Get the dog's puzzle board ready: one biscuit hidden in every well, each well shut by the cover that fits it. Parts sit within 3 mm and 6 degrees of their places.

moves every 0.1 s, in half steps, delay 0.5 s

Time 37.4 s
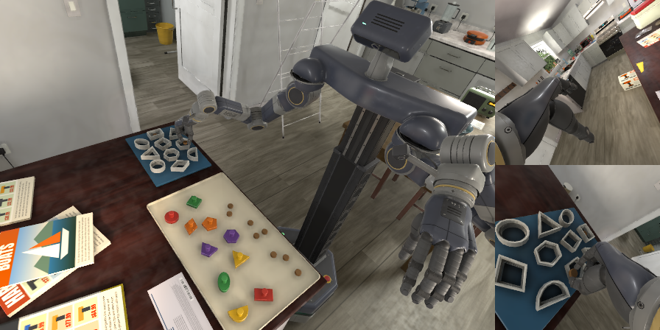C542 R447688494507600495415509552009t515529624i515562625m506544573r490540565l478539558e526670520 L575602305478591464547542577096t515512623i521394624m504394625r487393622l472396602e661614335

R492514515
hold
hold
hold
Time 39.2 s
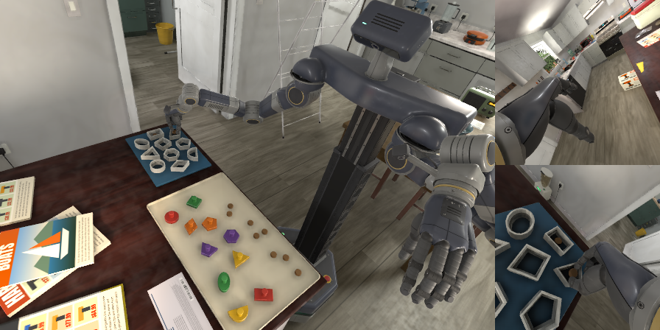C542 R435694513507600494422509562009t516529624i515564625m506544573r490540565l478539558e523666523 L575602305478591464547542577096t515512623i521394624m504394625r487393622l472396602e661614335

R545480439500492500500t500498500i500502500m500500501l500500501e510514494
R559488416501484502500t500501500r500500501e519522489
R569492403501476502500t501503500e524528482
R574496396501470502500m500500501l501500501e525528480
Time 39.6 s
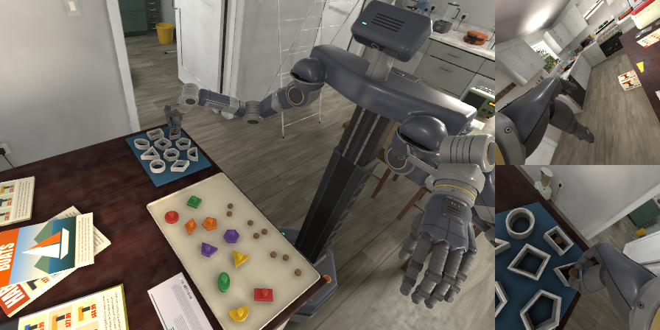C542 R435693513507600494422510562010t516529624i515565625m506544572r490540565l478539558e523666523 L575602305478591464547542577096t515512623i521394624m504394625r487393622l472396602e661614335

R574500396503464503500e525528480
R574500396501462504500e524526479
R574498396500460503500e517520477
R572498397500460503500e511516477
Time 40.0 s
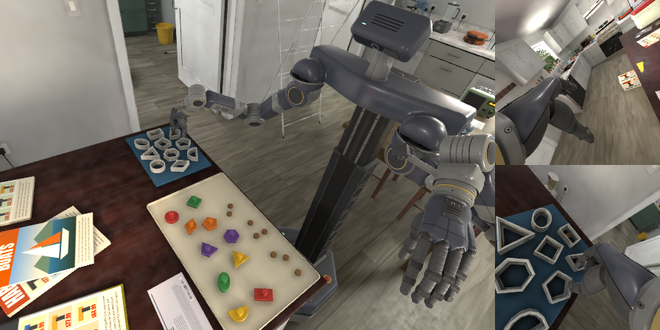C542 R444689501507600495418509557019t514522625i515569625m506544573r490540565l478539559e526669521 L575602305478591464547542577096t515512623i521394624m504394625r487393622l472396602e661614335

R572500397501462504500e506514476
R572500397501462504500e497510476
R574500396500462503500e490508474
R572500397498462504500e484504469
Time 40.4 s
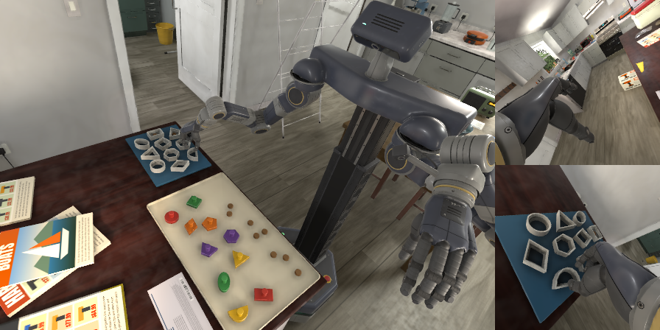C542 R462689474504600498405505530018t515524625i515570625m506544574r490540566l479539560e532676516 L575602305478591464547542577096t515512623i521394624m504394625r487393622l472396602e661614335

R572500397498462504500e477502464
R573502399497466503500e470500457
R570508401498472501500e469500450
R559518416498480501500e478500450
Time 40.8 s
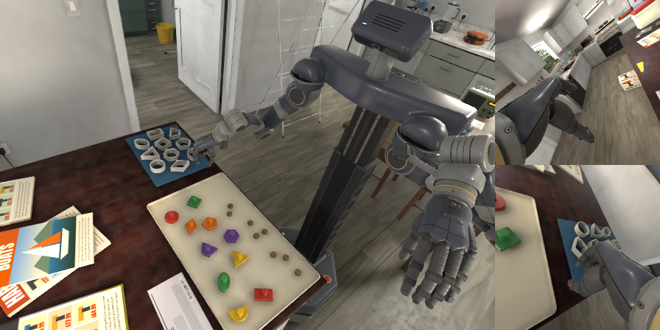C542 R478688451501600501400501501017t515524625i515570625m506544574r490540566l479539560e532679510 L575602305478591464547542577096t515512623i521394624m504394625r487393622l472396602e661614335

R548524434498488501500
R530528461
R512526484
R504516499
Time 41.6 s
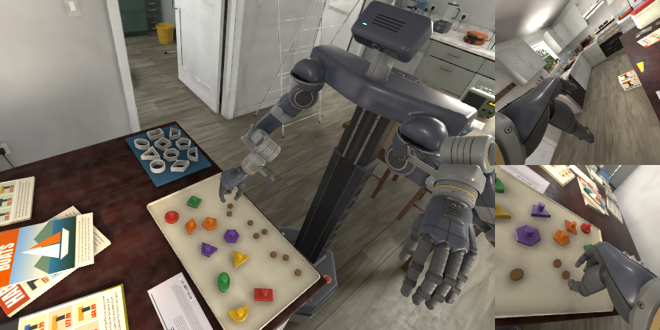C542 R503695415498600500406498467018t515524625i515570625m506544574r490540566l479539560e526680494 L575602305478591464547542577096t515512623i521394624m504394625r487393622l472396602e661614335

R500526500t500506500i501490500
R500518503
R501506504t500505500i500495500
Rt500501500
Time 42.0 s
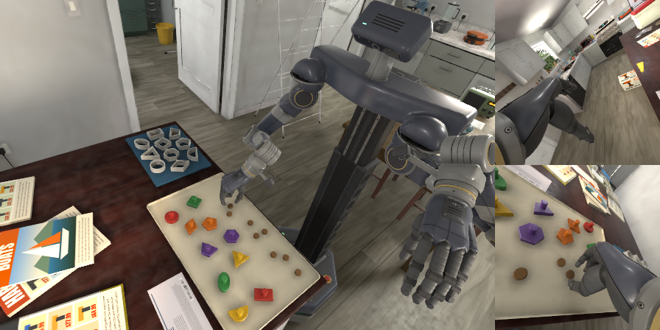C542 R503696415498600499406498467018t515524625i515570625m506544574r490540566l479539560e527680495 L575602305478591464547542577096t515512623i521394624m504394625r487393622l472396602e661614335

Rt500501499i500498499m500500499l500500499
R498506501r500500499
Rt499501499m500500498l500500498
Rr500500498
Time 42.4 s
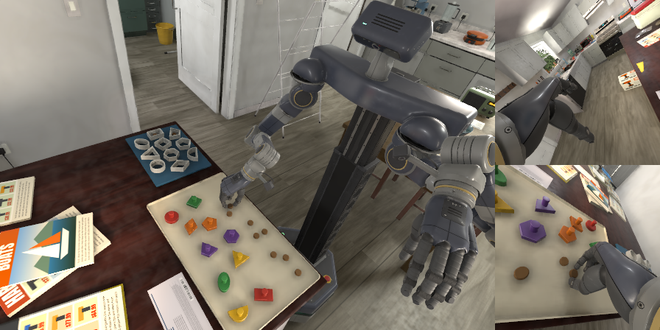C542 R503699414498600499406498467009t515529625i516562626m506544574r490540566l479539560e529681496 L575602305478591464547542577096t515512623i521394624m504394625r487393622l472396602e661614335

R500502503
R500494503
R497484505
R486466512e477488499
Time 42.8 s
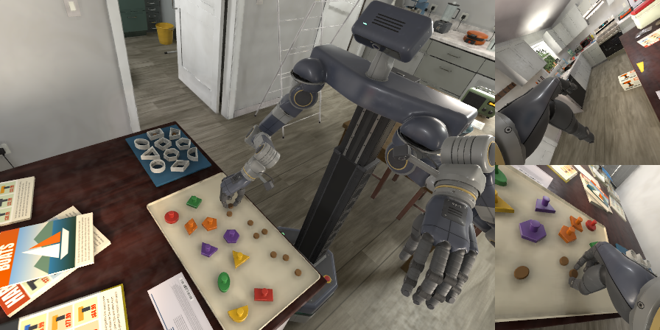C542 R503699414498600499406498467009t515529624i515562625m507544573r490540565l479539559e529681496 L575602305478591464547542577096t515512623i521394624m504394625r487393622l472396602e661614335

R473454524500504500500e472484501
R446456545500508500500e480484517
R422466563500512500500e488486535
R407478573500518500500e495488539
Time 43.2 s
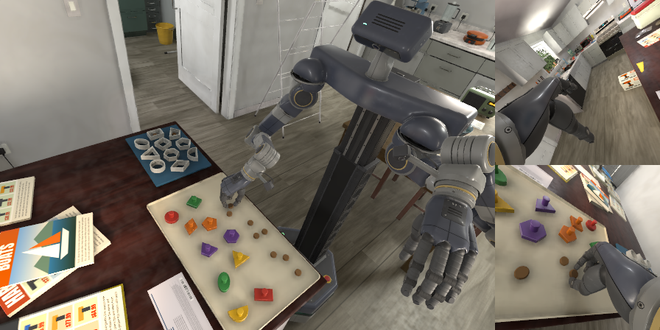C542 R503699414498600499406498467009t515529624i516562625m507544572r490540564l479539558e529681496 L575602305478591464547542577096t515512623i521394624m504394625r487393622l472396602e661614335

R401490578500522500500e499490538
R398496581500524500500e499488535
R398498581498524501500e495486531
R400498580498524501500e490484528
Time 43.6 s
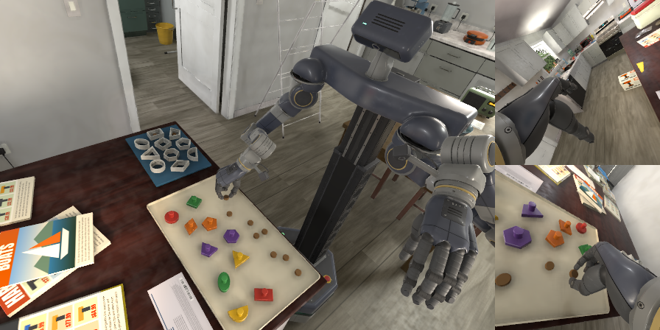C542 R496691419498600500405498470009t515529624i516562625m507544572r490540564l479539558e524678497 L575602305478591464547542577096t515512623i521394624m504394625r487393622l472396602e661614335

R400500580500524500500e483480520
R398500578501524502500t501502500e478476517
R398498578501524502500e473474515
R400498580500524503500e470470511
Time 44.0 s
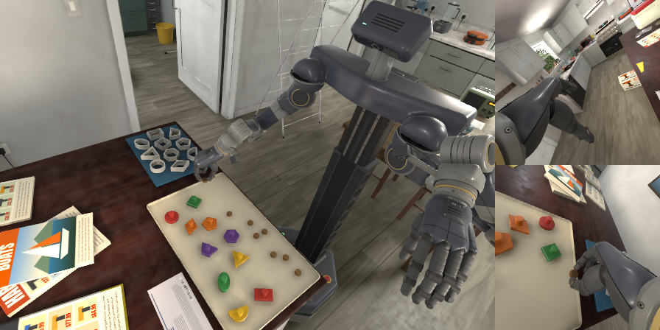C542 R474688436498600500401498485009t515529624i516562625m507544572r490540564l479539558e523676505 L575602305478591464547542577096t515512623i521394624m504394625r487393622l472396602e661614335

R400498577500524503500e467468508
R400500577500522500500e463464503
R400500577501520502500e460460497
R401502576500518503500e461458495
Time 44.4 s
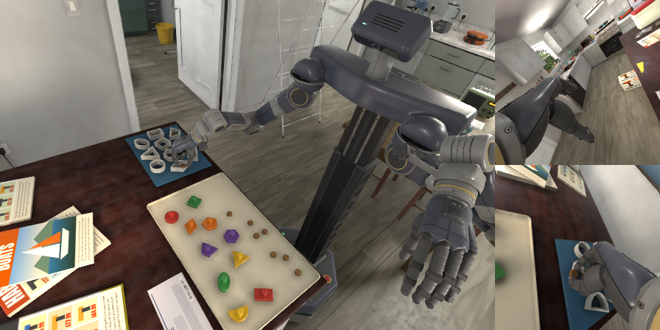C542 R451688453498600500400498503009t515529624i516562625m507544572r490540564l479539558e520671511 L575602305478591464547542577096t515512623i521394624m504394625r487393622l472396602e661614335

R407504573500514503500e461456492
R422512560e467464489
R443518544501502502500e475474487
R472522522
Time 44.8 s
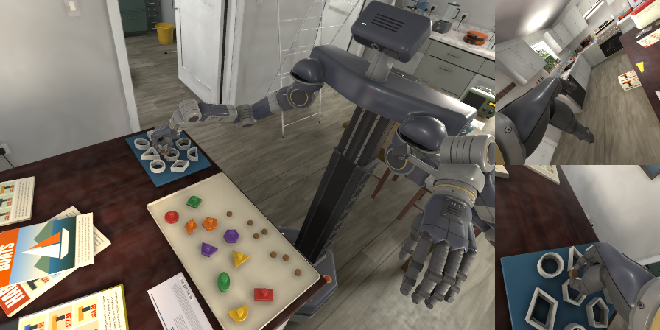C542 R425688473499600500403499523009t515529624i516562625m507544572r490540564l479539558e510662512 L575602305478591464547542577096t515512623i521394624m504394625r487393622l472396602e661614335

R493522504
R503514500
hold
hold
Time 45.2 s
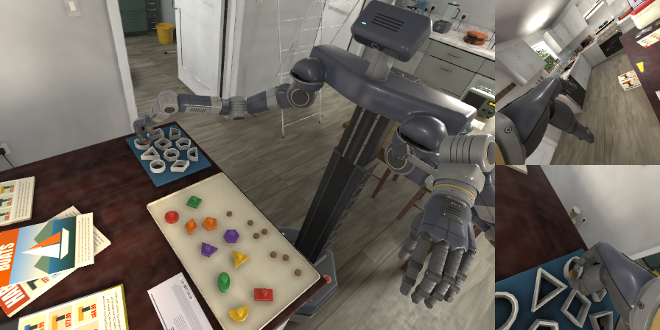C542 R408689486498600500405499531009t515529624i516562625m507544572r490540564l479539558e504655511 L575602305478591464547542577096t515512623i521394624m504394625r487393622l472396602e661614335

hold
hold
R502498499
R503498497
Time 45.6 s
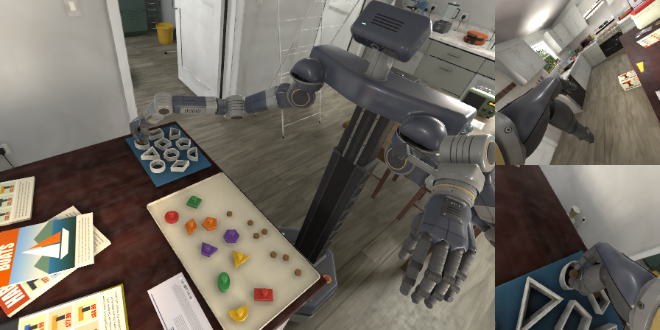C542 R404694489498600500405498531009t515529624i516562625m507544572r490540564l479539558e503654510 L575602305478591464547542577096t515512623i521394624m504394625r487393622l472396602e661614335

hold
hold
hold
R500508500t500501500i500499500
R500514500t500499500i500499500
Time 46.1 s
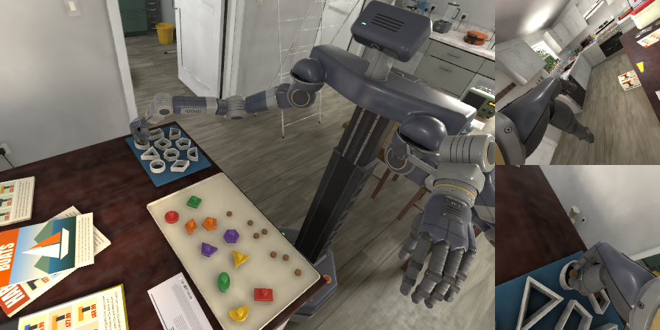C542 R404694489498600501405498531009t515529624i516562625m507544572r490540564l479539558e503654510 L575602305478591464547542577096t515512623i521394624m504394625r487393622l472396602e661614335

R503510500t500498500i500502500
R503502500
hold
hold
R503484500t500495500i500505500
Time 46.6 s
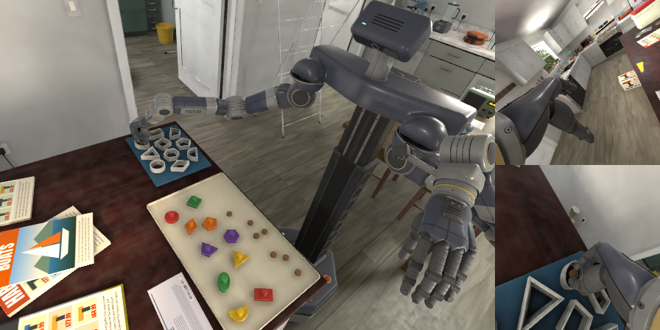C542 R404695489498600501405498531009t515529624i515562625m507544572r490540564l479539558e503654509 L575602305478591464547542577096t515512623i521394624m504394625r487393622l472396602e661614335

R506470498t500493500i499508500m500500501r500500501l500500501
R525464480t500495500m500500502r500500502
R551468461500498500500t500499500i499503500l500500502
R573478441500492500500e526528512
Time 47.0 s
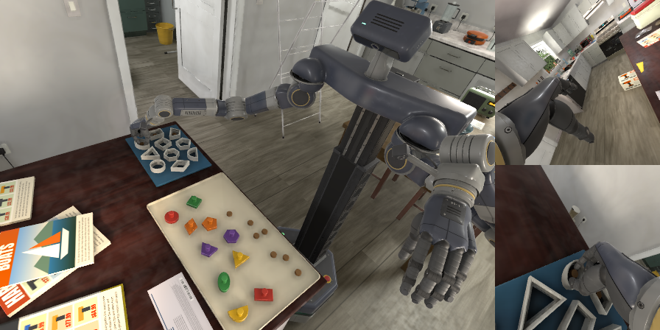C542 R404696489498600501405498531010t515528624i516563625m507544572r490540564l479539558e503655509 L575602305478591464547542577096t515512623i521394624m504394625r487393622l472396602e661614335

R590486427500486500500e532534509
R597494420500478500500e535538504
R598500417499474498500e534536499
R598502417500470497500e531534496
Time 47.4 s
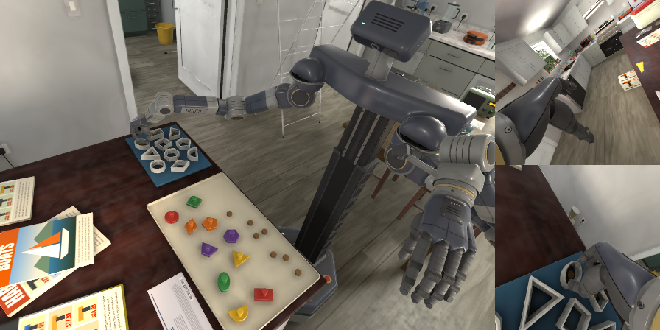C542 R406691487498600501405498531018t515523624i515569625m507544573r490540565l479539558e504655510 L575602305478591464547542577096t515512623i521394624m504394625r487393622l472396602e661614335

R597500420502468499500e529530493
R597500420499468498500e525526492
R599500419499468498500e521522487
R599500419500468500500e515518484
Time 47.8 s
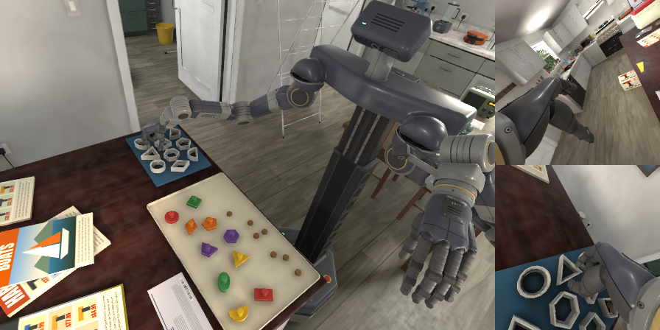C542 R424688472497600500402497521019t515523624i515570625m507544574r490540566l479539560e511662512 L575602305478591464547542577096t515512623i521394624m504394625r487393622l472396602e661614335

R596500419502468499500
R596500419500468497500
R597500420499468498500e503512476
R596500421499468498500e496506474
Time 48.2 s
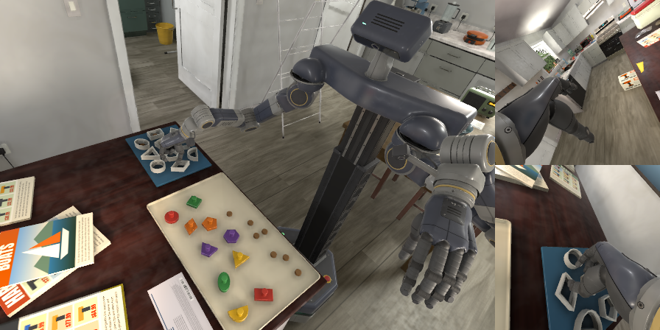C542 R448688451497600500400497495019t515523624i515570625m507544574r490540566l479539560e519671510 L575602305478591464547542577096t515512623i521394624m504394625r487393622l472396602e661614335

R596500421499470498500e491504465
R595504420500474500500e489504457
R593510424500478500500e489504451
R581520435499486498500e496506456
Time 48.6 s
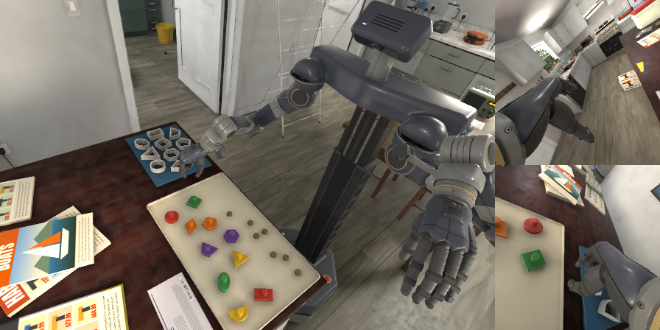C542 R467688435497600500404498474019t515523624i515570625m507544574r490540566l479539560e521674507 L575602305478591464547542577096t515512623i521394624m504394625r487393622l472396602e661614335

R562528449499492498500e504508465
R536530471e508510482
R516526491
R503516500
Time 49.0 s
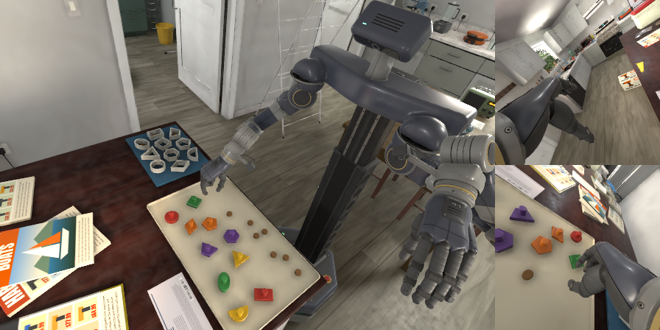C542 R488688417498600499412497453019t515523624i515570625m507544574r490540566l479539560e520675499 L575602305478591464547542577096t515512623i521394624m504394625r487393622l472396602e661614335

R500504503
hold
hold
hold
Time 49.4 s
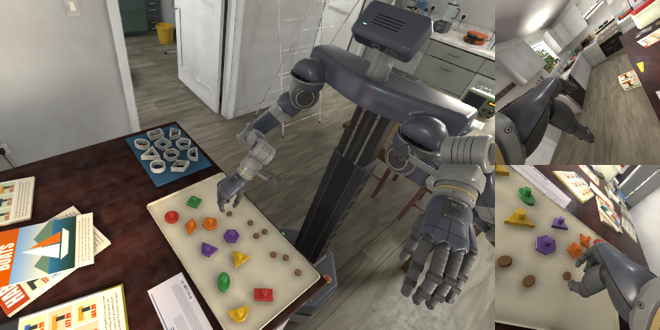C542 R503695405498600499416498446019t515523624i515570625m507544574r490540566l479539560e521677492 L575602305478591464547542577096t515512623i521394624m504394625r487393622l472396602e661614335

hold
R500500506
hold
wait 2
R501512502t500508500i501492500
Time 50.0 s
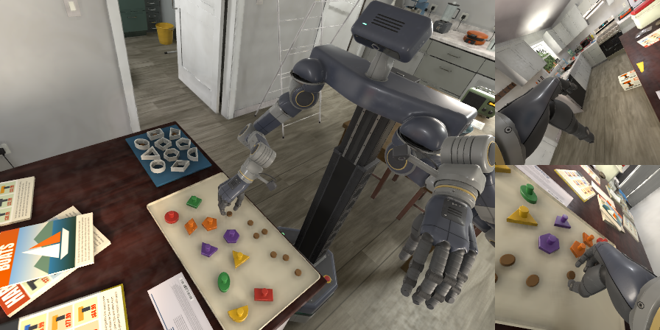C542 R503696405498600499416498446019t515523624i515570625m507544574r490540566l479539560e521678492 L575602305478591464547542577096t515512623i521394624m504394625r487393622l472396602e661614335

R501524502t500502500i500499500
R500518503t500502500i500499500m500500499r500500499l500500499
R500508503t500504500i500495500m499500500r500500501l501500500
Rt500503500i500496500
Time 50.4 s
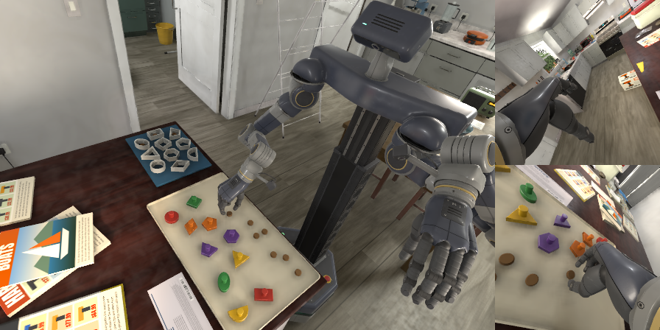C542 R503696405498600499416498446019t515523624i515570625m507544574r490540566l479539560e522678492 L575602305478591464547542577096t515512623i521394624m504394625r487393622l472396602e661614335

Rt500504500i500495500m500500501r500500501l500500501
Rt500504500i500496500
hold
Rt500501500i500499500
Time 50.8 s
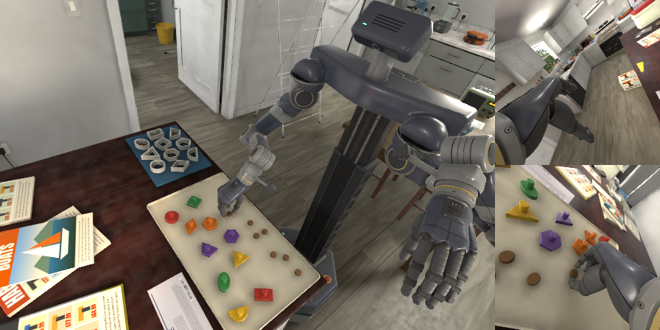C542 R503699405498600498416498446013t515527624i515567625m507544574r490540565l478539559e523679493 L575602305478591464547542577096t515512623i521394624m504394625r487393622l472396602e661614335

R500504503t500502499i500498499m500500499r500500499l500500499
R500496503m500500498r500501498l501500498
R497486505t500504499i500497499
R491468514
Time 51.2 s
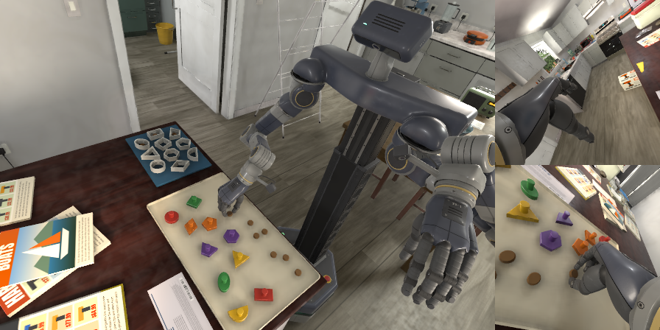C542 R503699405498600499416498446009t515528625i515562626m506544574r490540566l479539560e523679493 L575602305478591464547542577096t515512623i521394624m504394625r487393622l472396602e661614335

R483458526
R461458547500504500500m500500499e486486526
R442464570500508500500e493486543
R428476584502510499500e508492554
R423486591502512499500e519494555
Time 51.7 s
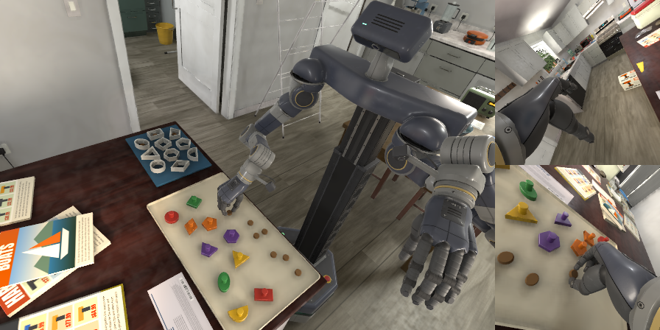C542 R502696406499600499416498446009t515529624i515561625m507544573r490541564l479539558e522678493 L575602305478591464547542577096t515512623i521394624m504394625r487393622l472396602e661614335

R422494593502512499500e522494552
R420498594502512499500e521494548
R420500594502514499500e516492542
R422500593502514499500e509488537
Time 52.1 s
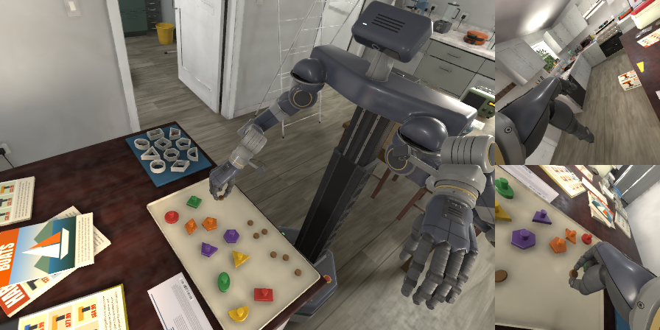C542 R490688420499600499413498451009t515529624i515562625m507544572r490541564l479539558e522676502 L575602305478591464547542577096t515512623i521394624m504394625r487393622l472396602e661614335

R422500593500514497500e503484534
R420500594500514497500e498482531
R420498594500514500500e494480527
R422498593500512500500e490476525
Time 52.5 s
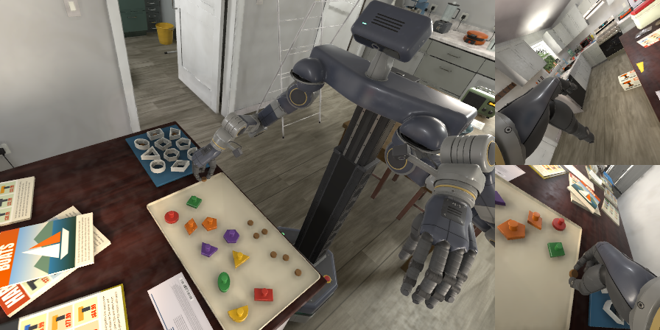C542 R474688438500600500409500458009t515529624i515562625m507544572r490541564l479539558e525675511 L575602305478591464547542577096t515512623i521394624m504394625r487393622l472396602e661614335

R422500593502512499500e484472522
R423500591502512499500e479472518
R423502588500510500500e479472516
R428504584500508500500e478472511
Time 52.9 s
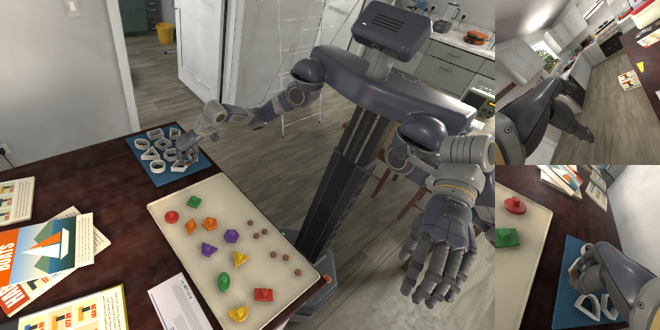C542 R454688461502600500405502469009t515529624i515562625m507544572r490541564l479539558e526670520 L575602305478591464547542577096t515512623i521394624m504394625r487393622l472396602e661614335

R442510570e481478509
R458514550501502502500e487486503
R478516527e496496498
R495518510e503504497
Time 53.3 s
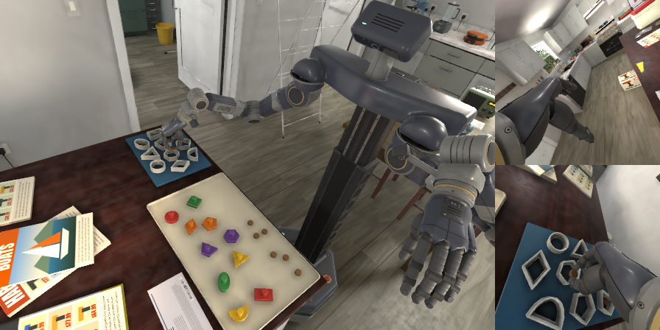C542 R438688478504600500403504477009t515529624i515562625m507544572r490541564l479539558e523666524 L575602305478591464547542577096t515512623i521394624m504394625r487393622l472396602e661614335

R503512503
hold
hold
hold
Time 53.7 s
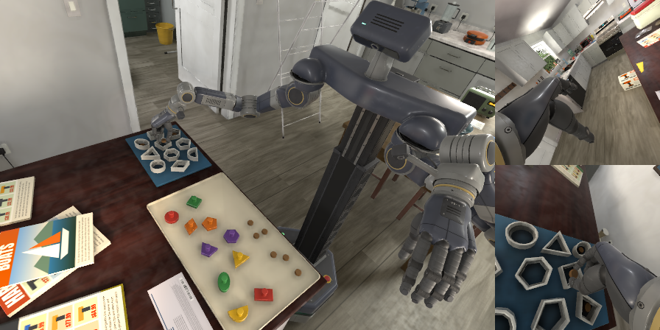C542 R426691492504600501402504480009t515529624i515562625m507544572r490541564l479539558e519660526 L575602305478591464547542577096t515512623i521394624m504394625r487393622l472396602e661614335

hold
R502500499
R503500497
hold
R503498500
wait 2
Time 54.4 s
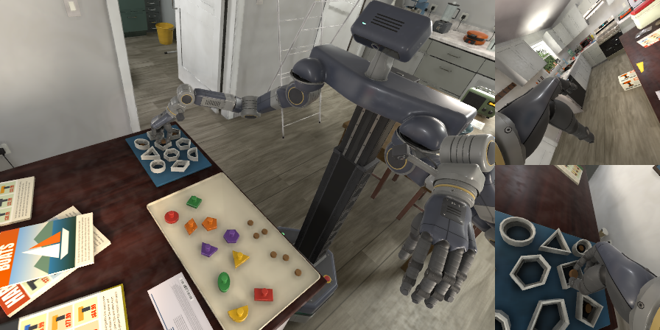C542 R425693493503600501402504480009t515529624i515562625m507544572r490541564l479539558e519661525 L575602305478591464547542577096t515512623i521394624m504394625r487393622l472396602e661614335

R500506500t500502500i500499500
R500514500t500499500i500499500
R502510499t500498500i500501500
Rt500497500i500502500
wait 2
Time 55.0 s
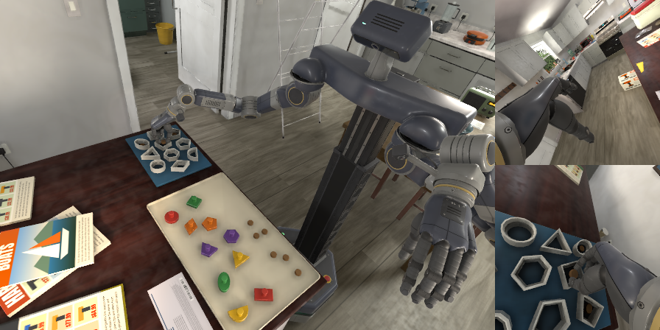C542 R426693492504600501402504480009t515529624i515562625m507544572r490541564l479539558e519661525 L575602305478591464547542577096t515512623i521394624m504394625r487393622l472396602e661614335

R503488500t500495500i500505500
R506476498t500492500i500509500m500500501r500500501l500500501
R523470480m500500502
R545474458t500498500i499503500
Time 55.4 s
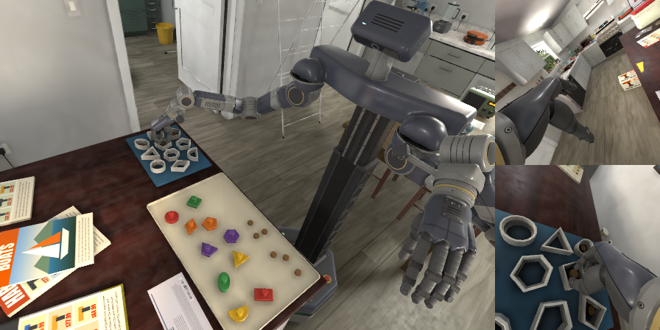C542 R425695492503600501402504480010t515529624i515562625m507544572r490541564l479539558e520662525 L575602305478591464547542577096t515512623i521394624m504394625r487393622l472396602e661614335

R565482438498496501500t500501500e521520497
R579490423498494501500t500502500r500500501e526526493
R585494418500492500500e525530486
R585498418500490500500e521528482
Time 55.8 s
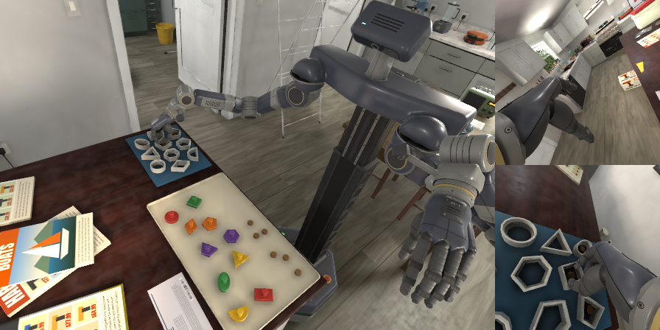C542 R426693492504600501402504480016t515525624i516567625m507544572r490541565l479539558e519661525 L575602305478591464547542577096t515512623i521394624m504394625r487393622l472396602e661614335

R585498418500488500500e520526480
R585498418498486501500e517526477
R586500416498486501500e512524474
R586500416500486500500e508520472
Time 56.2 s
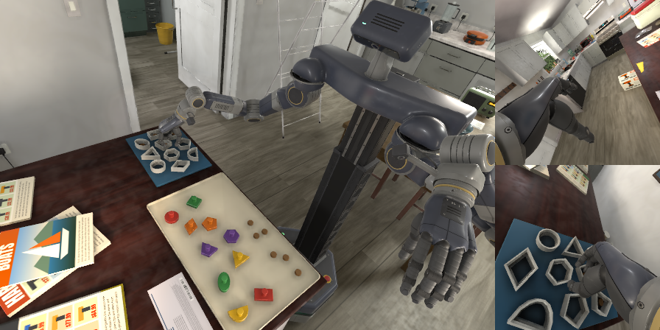C542 R441689476502600500403502477019t515523624i515570625m507544574r491541566l479539559e526668523 L575602305478591464547542577096t515512623i521394624m504394625r487393622l472396602e661614335

R585500418500486500500e502516469
R585500418498488501500e496514469
R585500418498488501500
R585498418498486501500
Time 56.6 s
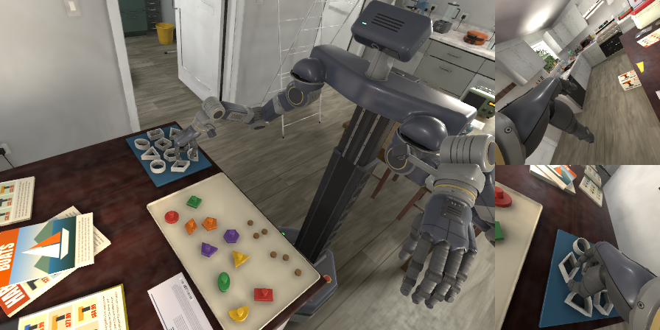C542 R458688460501600500405501469019t515523624i515570625m507544574r491541566l479539559e529672520 L575602305478591464547542577096t515512623i521394624m504394625r487393622l472396602e661614335

R585498418498486501500
R585500418500486500500e471502448
R583500419500488500500e466496442
R583500419498488501500e469496434
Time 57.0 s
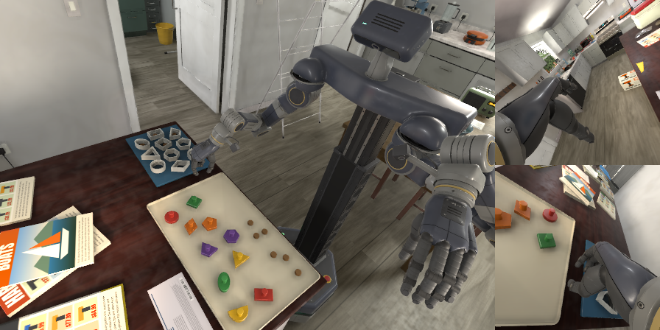C542 R479689439500600500409500459019t515523624i515570625m507544574r491541566l479539559e530677511 L575602305478591464547542577096t515512623i521394624m504394625r487393622l472396602e661614335

R583506419498490501500e475498426
R580510422498492501500e480496422
R568518435e490498434
R553526451499496498500
